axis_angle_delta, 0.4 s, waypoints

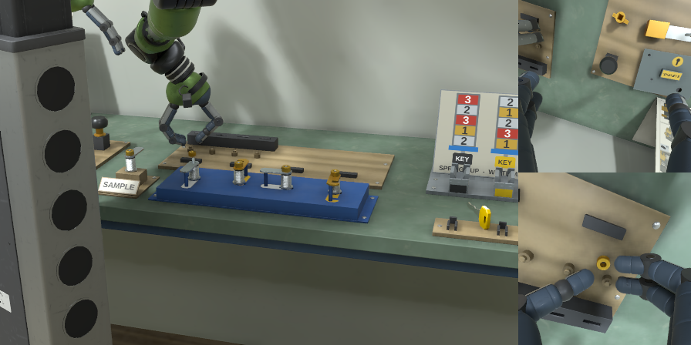R 345 98 29, 0 0 -100, -76 65 0, 19, tips 0 -19 130, 12 17 131, -12 17 131. L 244 297 215, 8 -12 -99, -57 81 -15, 126, tips 0 75 145, 12 -74 147, -12 -74 147. Base. Camera -737 -1037 552, 70 62 -35, 65 -76 -1

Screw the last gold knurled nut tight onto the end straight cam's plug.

right position: 0.3 -0.1 -2.9; rotation: 0.02 0.11 0.99 5.0; gripper: 1.9; thumb: 0.0 0.0 0.0; index: 0.0 0.0 0.0; middle: 0.0 0.0 0.0
left position: 0.0 0.0 0.0
base: 0.0 0.0 0.0
